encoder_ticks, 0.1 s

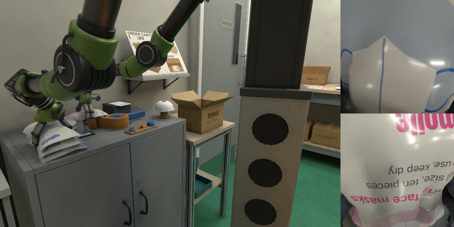R joints 1 34 47 -5 -41 -156, 730 -211 139, 3 17 -98, -95 32 2, 110, tips 0 -65 145, 12 62 146, -12 62 146. L joints -10 24 63 40 -89 79, 598 55 139, 9 -2 -100, -31 -95 -1, 86, tips 0 49 148, 12 -53 149, -12 -54 149. Torso joints 784. Base. Camera -95 540 436, 39 -88 -25, -91 -41 -1
2056,2434,2578,1986,1584,277,110,0,-65,145,12,62,146,-12,62,146,1931,2318,2770,2499,1037,2943,86,0,49,148,12,-53,149,-12,-54,149,784,0,0,2048

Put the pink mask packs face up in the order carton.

2059,2424,2610,1991,1563,269,107,0,-63,145,12,61,146,-12,61,146,1930,2316,2774,2499,1036,2945,68,0,43,147,12,-47,148,-12,-47,148,784,0,0,2048
